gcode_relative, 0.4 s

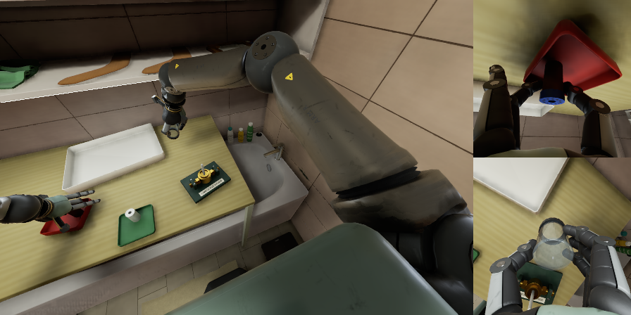R 765 18 220, 41 22 -89, 66 -74 12, 48, tips 0 -32 145, 23 26 146, 0 33 146, -23 24 145. L 628 484 52, 47 16 -87, -34 94 -1, 28, tips 0 25 145, 23 -83 144, 0 -21 146, -23 -83 144. Base. Camera 129 -28 663, 62 -26 -75, -38 -92 0

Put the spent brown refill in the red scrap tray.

T1 G91 G1 X0.0 Y0.0 Z0.0 A0.0 B0.0 C0.0 S32.8
T2 G91 G1 X0.0 Y0.3 Z-0.2 A0.0 B0.0 C0.0 S38.9
T2 M100 (thumb) 0.0 7.2 0.6
T2 M100 (index) 0.0 -3.7 -2.6
T2 M100 (middle) 0.0 -9.6 0.7
T2 M100 (ring) 0.0 -3.7 -2.6
